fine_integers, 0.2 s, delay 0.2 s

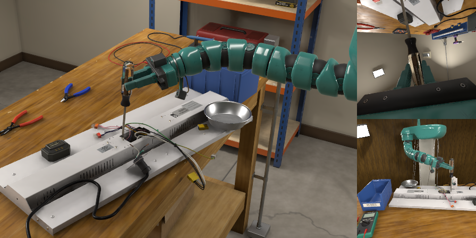R 562 582 227, -4 97 -23, -100 -5 -5, 25. Camera -632 850 808, 82 -29 -49, -31 -95 3
56213,58169,22727,-14378,13103,10880,2538

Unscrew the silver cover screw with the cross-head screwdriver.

56313,57823,22635,-14517,13193,10787,36
